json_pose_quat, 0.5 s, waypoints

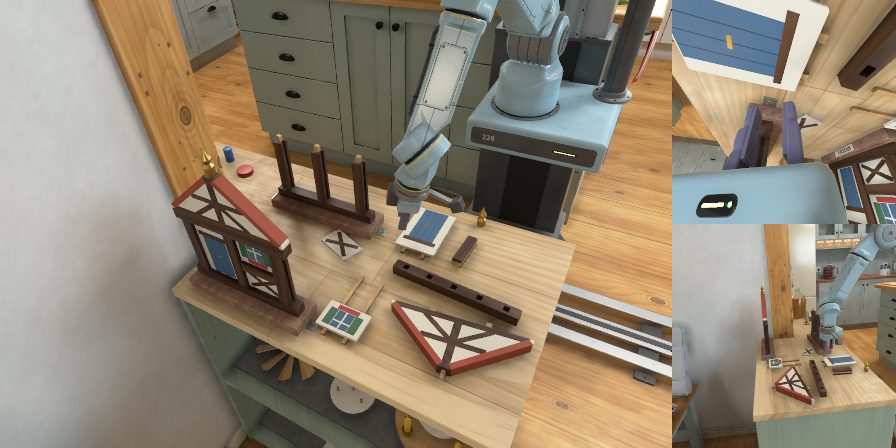R 575 -98 64, -1 -18 -98, 89 44 -9, 26. Base. Camera 1226 211 716, -60 -44 -67, -52 85 -9
{"arm": {"position": [0.575, -0.098, 0.064], "rotation": [0.045, 0.523, 0.847, -0.079], "gripper": 0.026}, "base": [0.000, 0.000, 0.000]}

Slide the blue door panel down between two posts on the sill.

{"arm": {"position": [0.596, -0.078, 0.056], "rotation": [-0.069, 0.636, 0.761, -0.107]}}
